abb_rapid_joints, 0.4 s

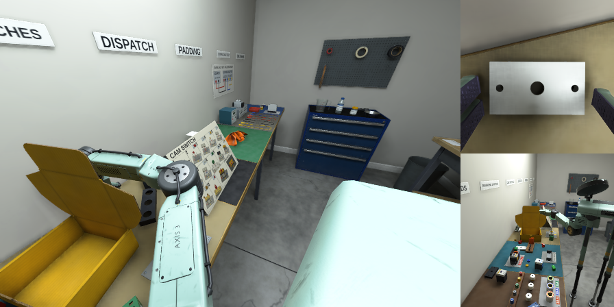R joints 44 102 -95 72 94 -70 25, 926 -72 29, 35 3 -94, 8 -100 0, 110. Torso joints 619. Base. Camera 215 -68 524, 57 -65 -50, -75 -66 0
MoveAbsJ [43.5,102.0,-95.4,72.3,94.3,-69.8,25.0], vmax, fine, tool0;
g_MoveTo 110.3;
Set_torso [619.4];
Set_base [0.0,0.0,0.0];

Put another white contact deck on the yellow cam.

MoveAbsJ [43.0,101.0,-95.8,71.7,93.5,-69.3,25.0], vmax, fine, tool0;
